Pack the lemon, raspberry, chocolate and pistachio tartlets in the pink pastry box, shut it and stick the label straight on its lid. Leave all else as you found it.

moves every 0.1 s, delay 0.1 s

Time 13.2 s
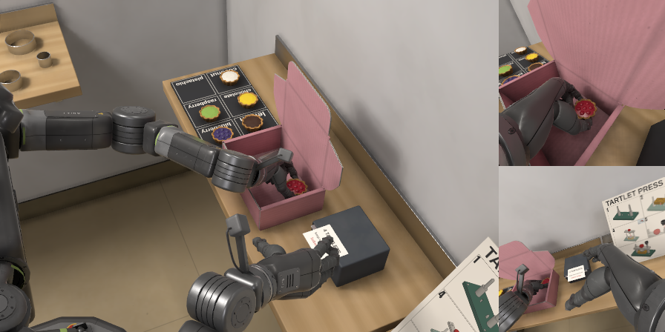C548 R518694382503557582600500496096t515488623i521606624m504606625r487607622l472604602e454699282 L525740451556583494489500401025t514482624i515428625m506456567r490459559l478460553e435718476

L499504501t500502500i500498500
Lt500502500i500498500
Lt500503500i500497500
Lt500505500i500493500m500500503r500500502l500500502
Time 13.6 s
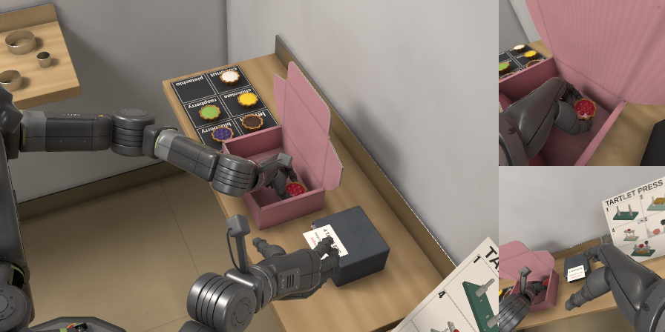C548 R518694382503557582600500496096t515488623i521606624m504606625r487607622l472604602e454699282 L525742451556583494489500401029t514484624i515425625m506456567r490459559l478460553e435720476

Lt501504500m500500505r500500503l501502503
Lm500500506r500500504l501502503
Ll501501503
L498498501i500499500m500500503r500500502l500500502
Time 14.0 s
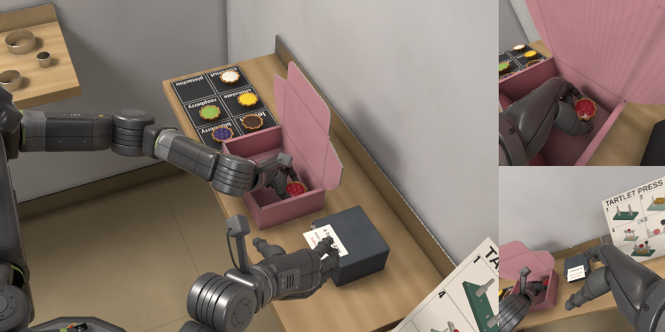C548 R518694382503557582600500496096t515488623i521606624m504606625r487607622l472604602e454699282 L525742451556583494489500401036t515489624i515419625m506456572r490459563l479461556e435720476

Lr500500502l500500502
hold
Ll500500502
Lr500501501
Lt500501500i500498500
hold
L499497501t500501500
L499491501
